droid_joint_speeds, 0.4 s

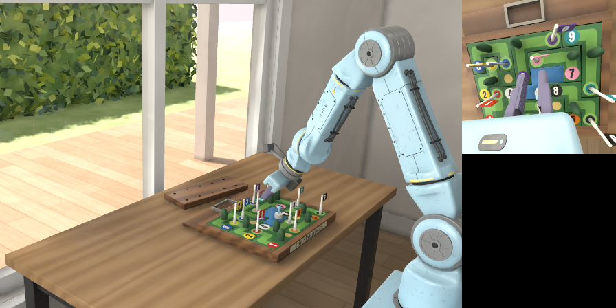R joints 6 24 -9 128 103 17 53, 544 -85 867, 56 5 -82, 8 -100 0, 19. Torso joints 424. Base. Camera -131 1047 1407, 56 -77 -31, -80 -60 5

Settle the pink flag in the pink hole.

[-0.07, 0.14, -0.09, -0.06, 0.20, 0.11, -0.25, 0.74, 0.000, 0.000, 0.000, 0.000]
